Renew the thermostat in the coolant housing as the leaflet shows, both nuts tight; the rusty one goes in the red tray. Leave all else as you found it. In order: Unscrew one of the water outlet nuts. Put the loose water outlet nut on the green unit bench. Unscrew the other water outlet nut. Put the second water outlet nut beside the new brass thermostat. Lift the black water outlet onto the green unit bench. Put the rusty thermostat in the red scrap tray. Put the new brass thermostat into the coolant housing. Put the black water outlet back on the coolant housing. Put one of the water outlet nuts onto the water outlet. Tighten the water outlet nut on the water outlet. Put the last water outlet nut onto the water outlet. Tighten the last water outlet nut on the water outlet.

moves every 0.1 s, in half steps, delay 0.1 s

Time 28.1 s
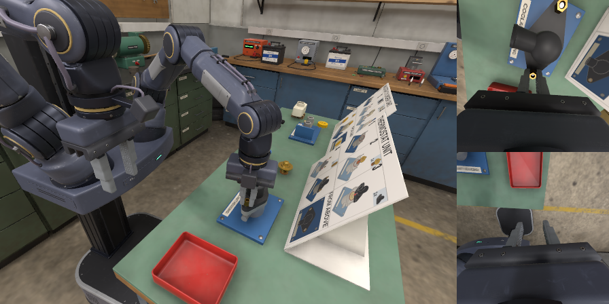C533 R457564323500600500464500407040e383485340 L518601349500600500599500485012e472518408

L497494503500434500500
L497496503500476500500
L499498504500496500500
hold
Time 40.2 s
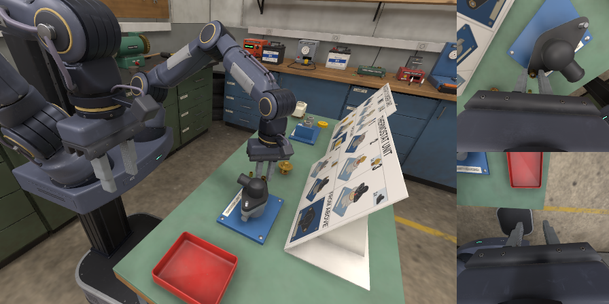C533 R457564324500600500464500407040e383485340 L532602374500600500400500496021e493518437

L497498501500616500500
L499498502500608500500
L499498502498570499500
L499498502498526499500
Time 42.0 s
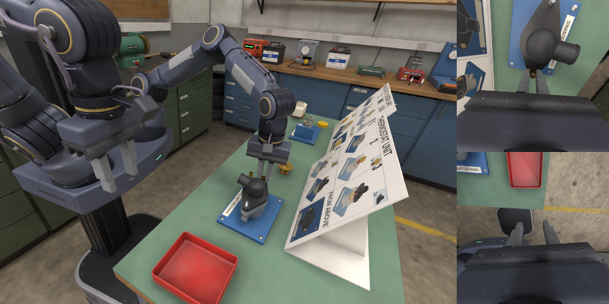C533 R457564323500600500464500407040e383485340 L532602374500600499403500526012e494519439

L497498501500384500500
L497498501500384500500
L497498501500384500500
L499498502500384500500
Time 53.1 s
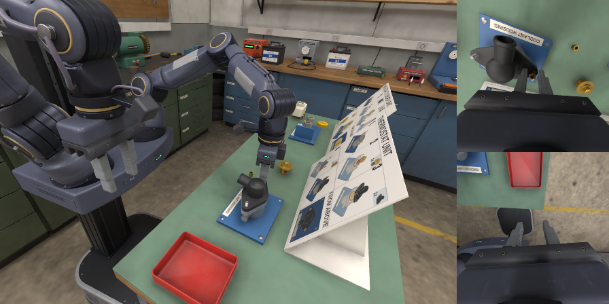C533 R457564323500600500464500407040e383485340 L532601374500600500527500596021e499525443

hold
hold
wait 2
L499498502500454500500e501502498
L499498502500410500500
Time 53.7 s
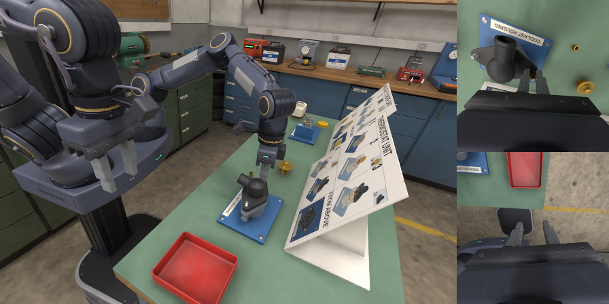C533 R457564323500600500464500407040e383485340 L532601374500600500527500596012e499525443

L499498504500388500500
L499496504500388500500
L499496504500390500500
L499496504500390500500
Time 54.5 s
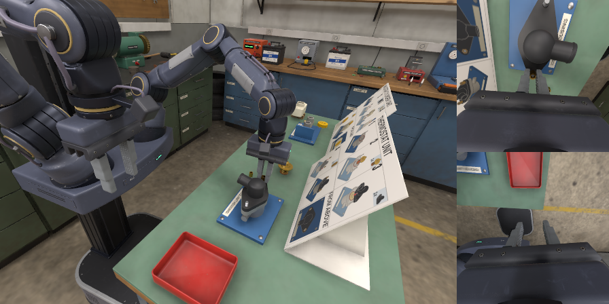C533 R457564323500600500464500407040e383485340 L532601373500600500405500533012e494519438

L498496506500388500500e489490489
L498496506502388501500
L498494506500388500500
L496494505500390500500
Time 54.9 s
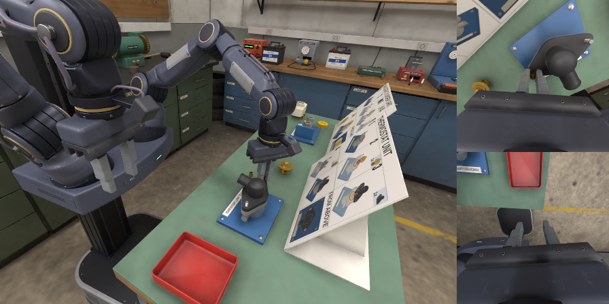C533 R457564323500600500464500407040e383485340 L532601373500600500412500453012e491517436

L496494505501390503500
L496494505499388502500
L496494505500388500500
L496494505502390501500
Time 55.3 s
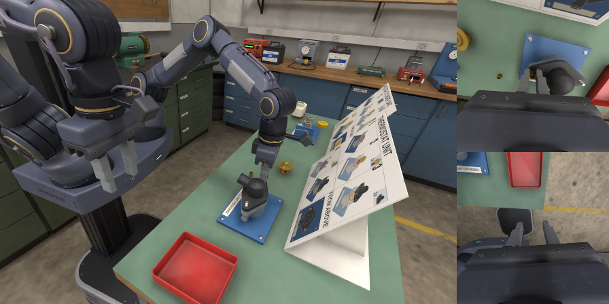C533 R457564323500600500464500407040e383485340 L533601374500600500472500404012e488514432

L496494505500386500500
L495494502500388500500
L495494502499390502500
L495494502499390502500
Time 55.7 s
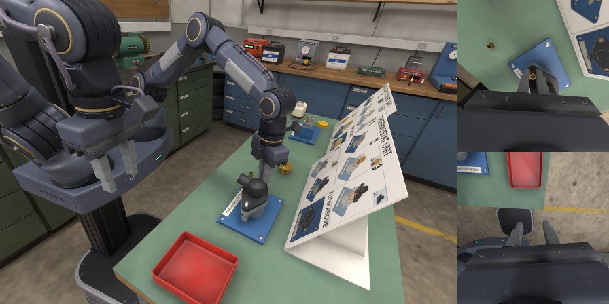C533 R457564323500600500464500407040e383485340 L533601374500600500550500413012e484512428

L495492502500388500500e486498482
L497492503500388500500e486498482
L497492503500386500500
L497492501500396500500
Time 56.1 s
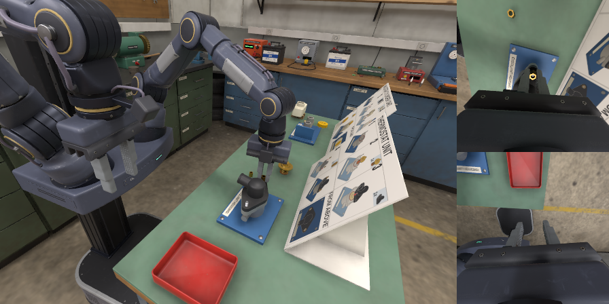C533 R457564323500600500464500407040e383485340 L532601374500600500594500466012e480511424

L497492501500432500500
L497496501500474500500
hold
hold
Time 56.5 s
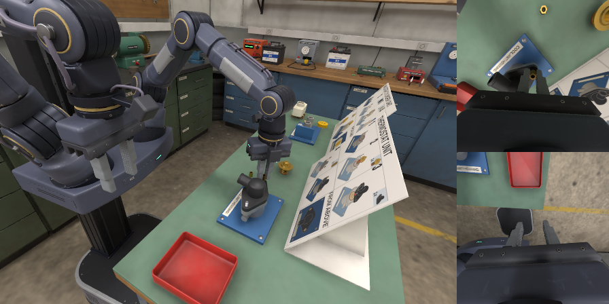C533 R457564324500600500464500407040e383485340 L532600374500600500597500525012e477510421

L497482501
L497464501
L499450502
L502452505500506500500
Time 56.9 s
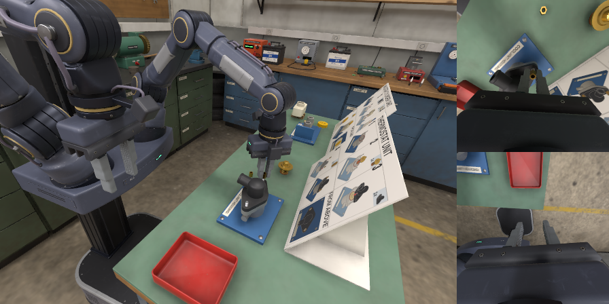C533 R457564323500600500464500407040e383485340 L532598374500600500597500525012e477509421

L518472520500538500500
L537504538500572500500
L554540554499590502500
L563566559499590502500
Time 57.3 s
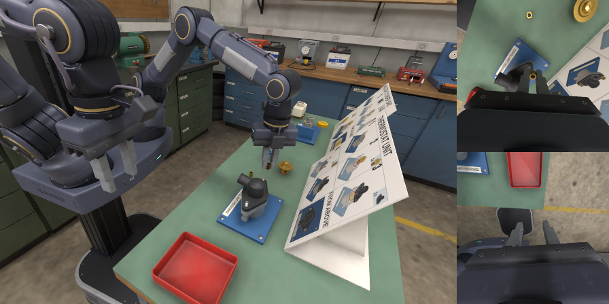C533 R457564323500600500464500407040e383485340 L536592377500600500600500499012e479509425

L564582562500588500500
L559586558498586499500
L544582545498578499500
L532576532499566497500
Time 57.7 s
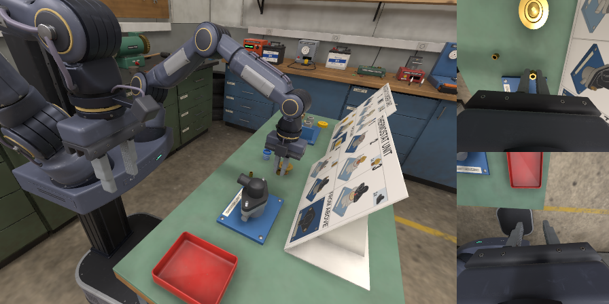C533 R457564323500600500464500407040e383485340 L548605388499600500584501446012e491518432

L515556517501540498500
L504538506
L499518502
L499506502498500499500
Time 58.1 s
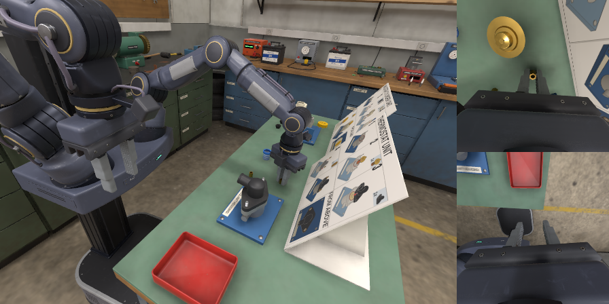C533 R457564324500600500464500407040e383485340 L554621393500600500557500418012e497526433

hold
L497500501500500500500
L497500501502500501510
hold
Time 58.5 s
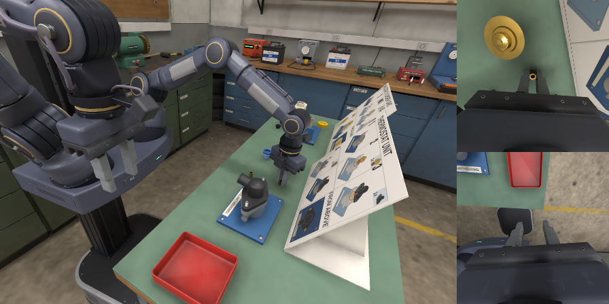C533 R457564324500600500464500407040e383485340 L554621393500600499557500418012e497526434

L497500501500500500500
hold
hold
hold
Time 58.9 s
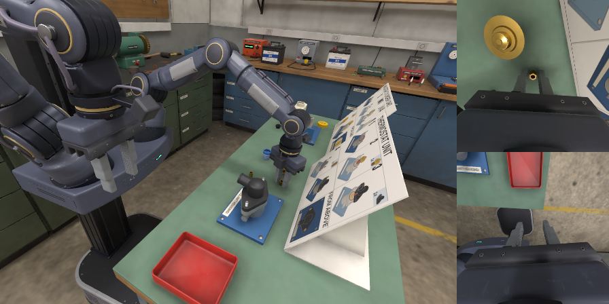C533 R457564324500600500464500407040e383485340 L554622393500600500557500418022e497526433

L499494502
L499478502
L498454499500504500540
L488422491500524500540
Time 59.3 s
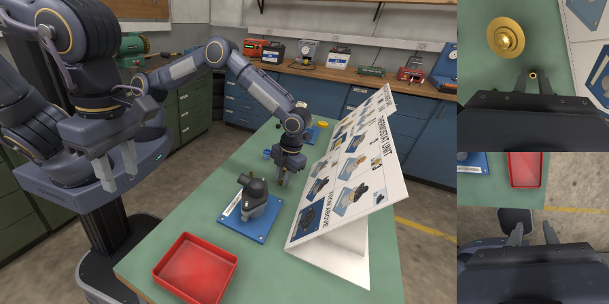C533 R457564324500600500464500407040e383485340 L554619394500600500557500418022e496526434

L478400479500546500540
L462398459500558500536
L447406443500562500500
L433422429500560500500
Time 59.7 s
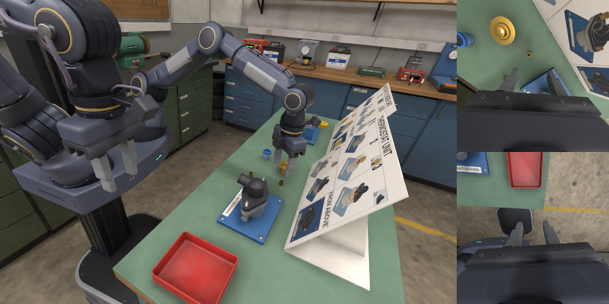C533 R457564324500600500464500407040e383485340 L550602389500600500532500405059e492517435

L428432422500560500500
L423444418500560500500e476488473
L423452418500564500500
L435484431500564500500
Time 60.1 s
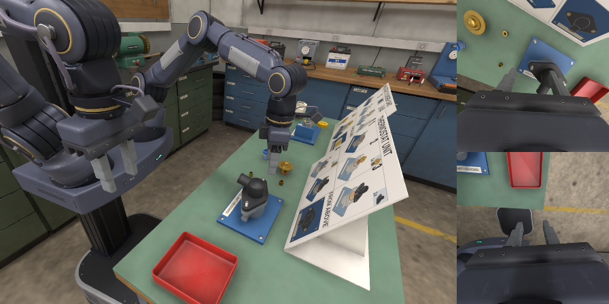C533 R457564323500600500464500407040e383485340 L533586370500600500482500402066e485512431

L454516452500558500500
L475522475499536502500
L490508492499512502500
hold
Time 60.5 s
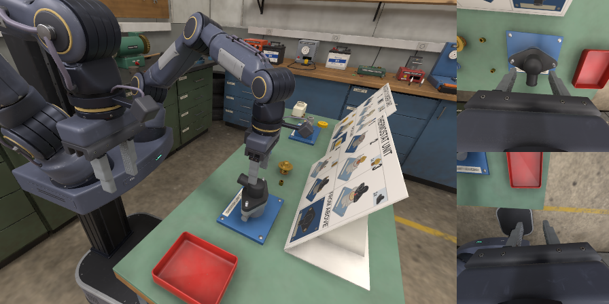C533 R457564323500600500464500407040e383485340 L525588361500600500451500413066e483513426

hold
hold
L499530504
L499560504
L499570504
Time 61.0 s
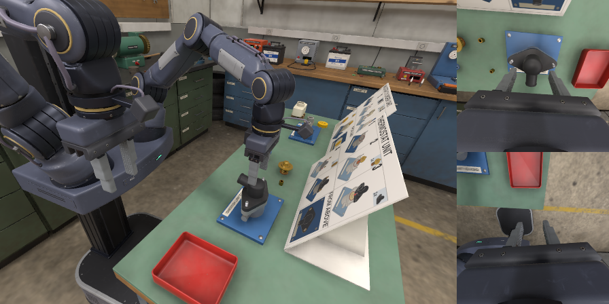C533 R457564323500600500464500407040e383485340 L525589361500600500451500413066e483513426

L499554502500500500460
L499534502500500500460
L499510502499500497460
L499500504499500497460
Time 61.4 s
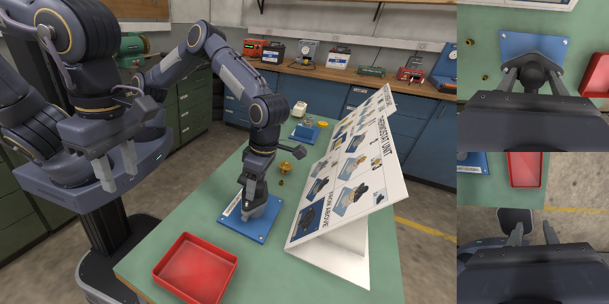C533 R457564323500600500464500407040e383485340 L525602361499600500451500413058e486517424

L497496503500500500460
L499498502500500500490
L499498502500500500490
L499496502500500500490
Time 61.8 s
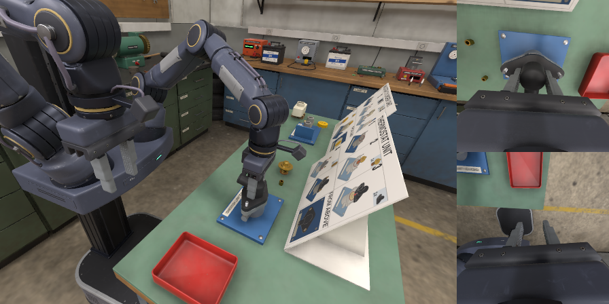C533 R457564323500600500464500407040e383485340 L525602361500600500451500413047e486517424

hold
hold
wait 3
R521508517 L499462504
R549516534 L498430510
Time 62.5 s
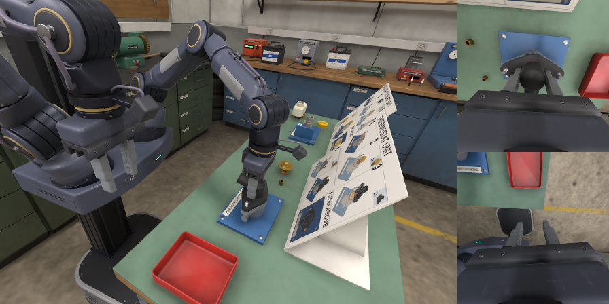C533 R457564323500600500464500407040e383485340 L525602361500600500451500413047e486517424

R573526548 L499430540
R584530554 L499460579
R589530559 L501490606
R592530560 L501510618
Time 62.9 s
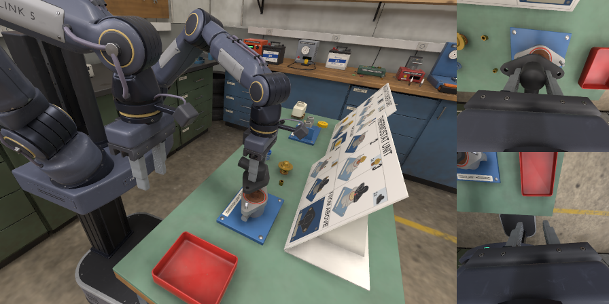C533 R471569332500600500464500407040e396487335 L525590369500600500451500413047e483509432

R591532557 L499522622
R591534557 L499524622
R588532556 L498524620
R583528552 L500530616
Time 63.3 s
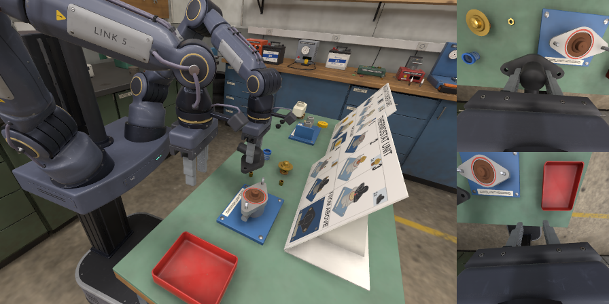C533 R490576344499600500464500407040e417492334 L526594394500600500451500413047e481501449

R567524542 L501544612
R548516530 L500560599
R524508516 L498574570e524518527
L497578540
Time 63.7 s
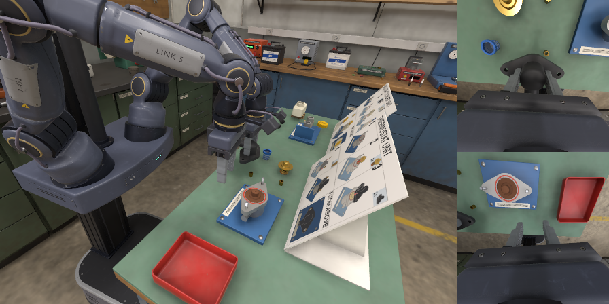C533 R505581353500600500464499407040e432498338 L526604417500600500451500413047e480499461

L495566517
L498542506
L498516499
hold
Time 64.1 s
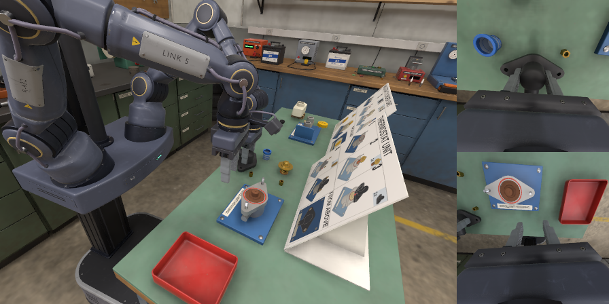C533 R506582353500600500464500407040e433498338 L526618422500600500451500413047e486504461

hold
hold
R498498499
R497498497 L497498497
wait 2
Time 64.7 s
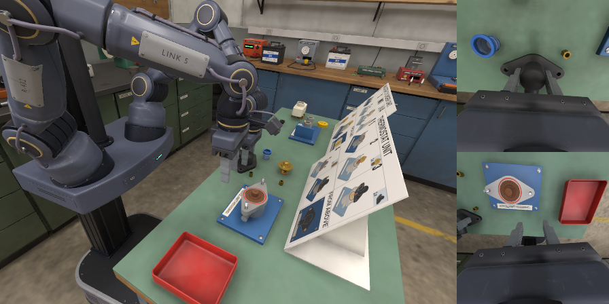C533 R506582353500600500464500407040e433498338 L526618422500600500451500413047e486504461

hold
L497498501500500500519
hold
hold
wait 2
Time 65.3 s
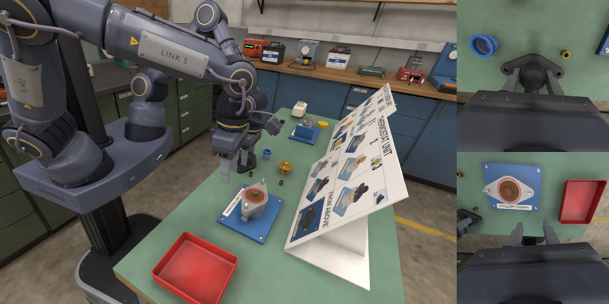C533 R506582353500600500464500407040e433498338 L526618421500600500451500413059e486504461

hold
R501500503 L500496500
R522512511 L500478500
R545526522 L498456499
R567540531 L498442499
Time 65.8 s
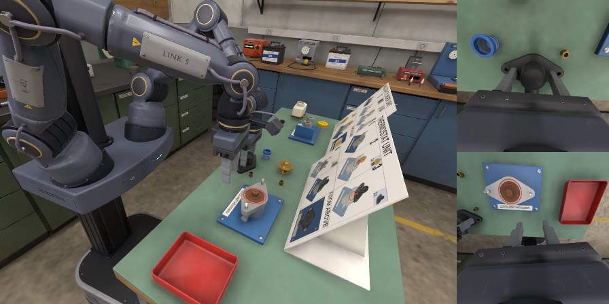C533 R508583354500600500464500407040e435499338 L526617422500600500451500413066e486504461

R575544534 L502438501500500500474
R564538529 L520430504
R547528523 L543422506
R523512511 L565424509
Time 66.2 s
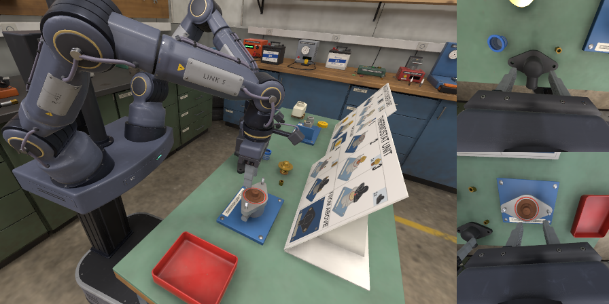C533 R522591360499600500464500407040e449508343 L527604422500600500451500413066e480499464

R507502505 L578432509
L587436508
L583444509
L568456507
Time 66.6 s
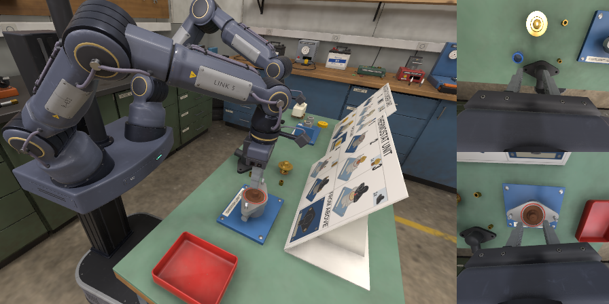C533 R525593362500600500464500407040e452511345 L541591423499600500451500413040e483501464

L545468505
L523480502
hold
hold
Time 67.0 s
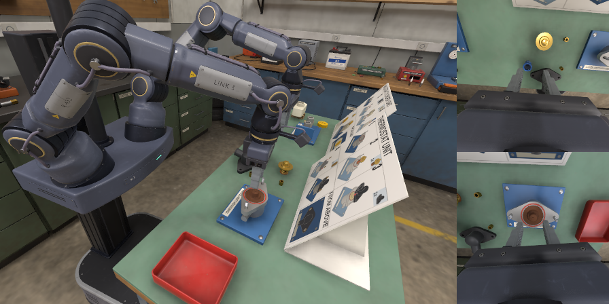C533 R525593362500600500464500407040e452511345 L554582424499600500451500413040e487505462

hold
R498526499
R501550498
R499558497
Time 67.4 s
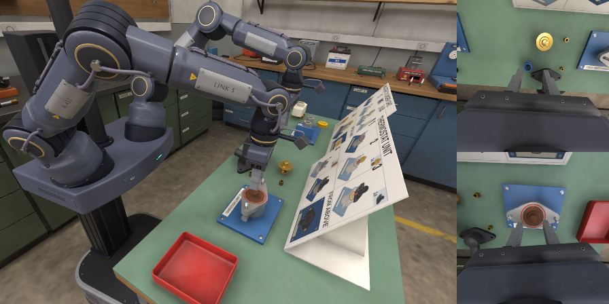C533 R525596362500600500464500407040e452511345 L554582425500600500451500413040e487505462

R498544499500500500460
R497524501
hold
hold
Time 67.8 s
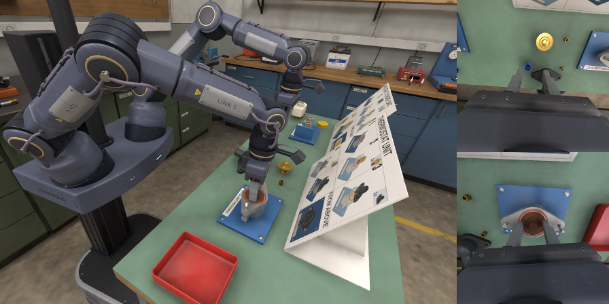C533 R526604361500600500464500407040e455515345 L554582424500600500451500413040e487505462

hold
hold
hold
hold
R498478499 L506520485
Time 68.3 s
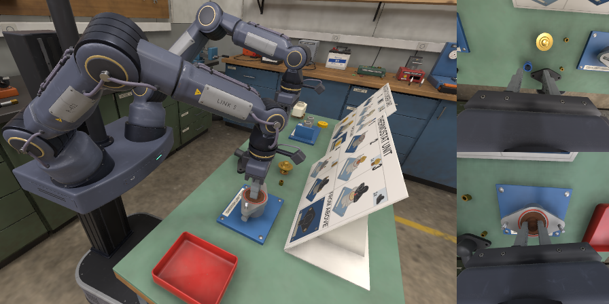C533 R526604361500600500464500407019e455515345 L554582424500600500451500413040e487505462

R498458499 L513542466
R498446499 L519560452
R495440496 L520566448
R485428483 L518556455
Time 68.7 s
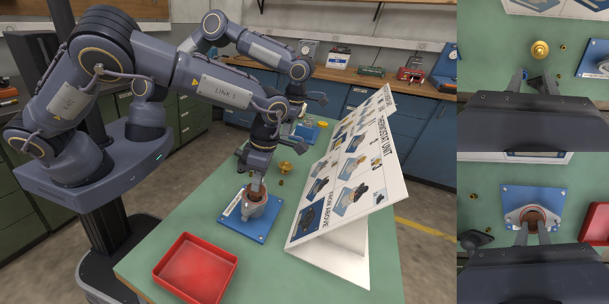C533 R526596361500600500464500407019e453512345 L557592417499600500451500413040e492510457

R470422467 L511540468
R449450439e448468458 L505518483
R433486418
R427520407
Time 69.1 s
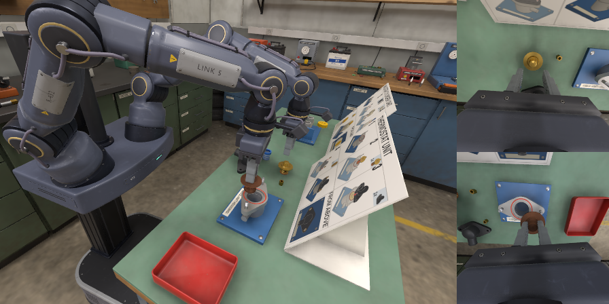C533 R518585352500600500464500407019e445505341 L560599412500600500451500413040e496517451

R427532407 L497498501
R429536412
R430536410500500500500
R430536410
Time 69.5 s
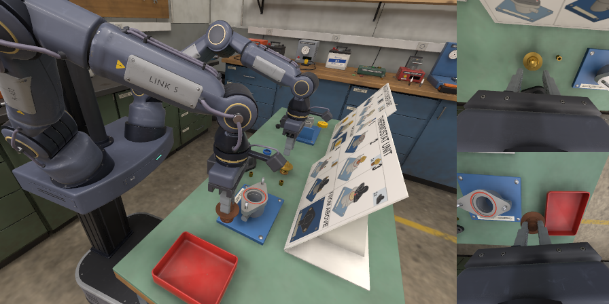C533 R504591333500600500464500407019e433501331 L560599412500600500451500413040e496517451

R432534415
R443528432
R458520449
R480508475
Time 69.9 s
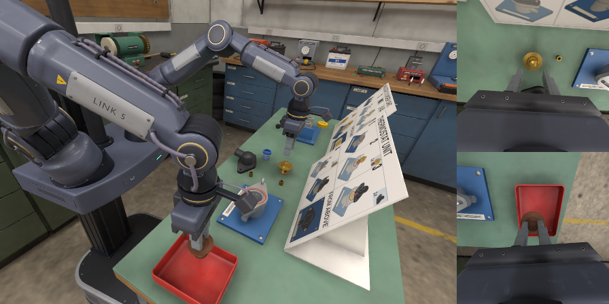C533 R491598317500600500464500407019e424500324 L560599411500600500451500413040e496517451

hold
hold
hold
R497498501
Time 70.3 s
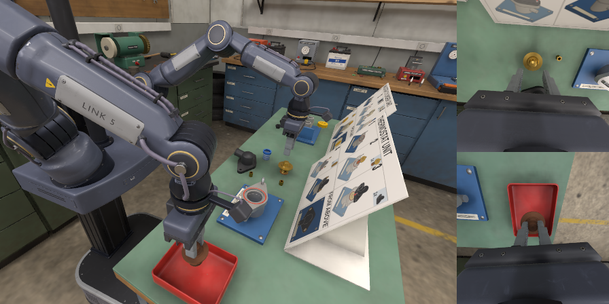C533 R490599315500600500464500407019e423500323 L560599411500600500451500413040e496517451

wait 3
R499528502
R499558502
R497566501
R498548499
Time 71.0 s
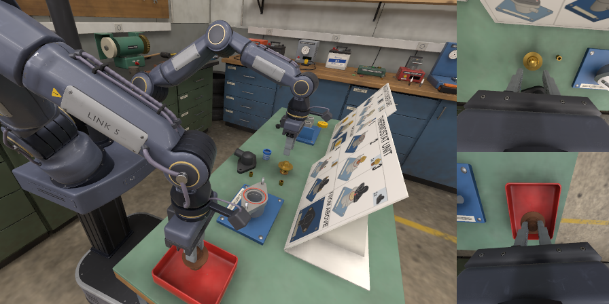C533 R490605315500600500464500407019e425502322 L560599412500600500451500413040e496517451

R497526501 L497498503
hold
hold
hold
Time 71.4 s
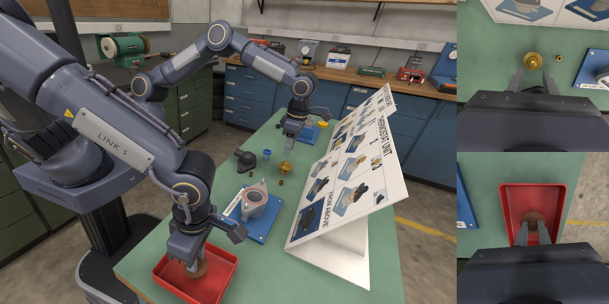C533 R490612315500600500464500407019e428505321 L560599412500600500451500413040e496517452

hold
hold
hold
R499500502
hold
hold
R499500502500500500517
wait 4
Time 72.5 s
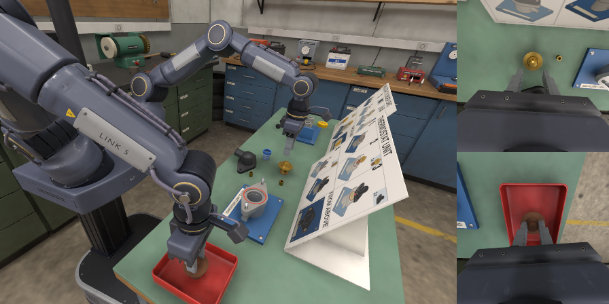C533 R490612315500600500464500407030e428505321 L560599412500600500451500413040e496517452

hold
R497486501 L500514500
R497466501 L500544500
R490440492 L500564500
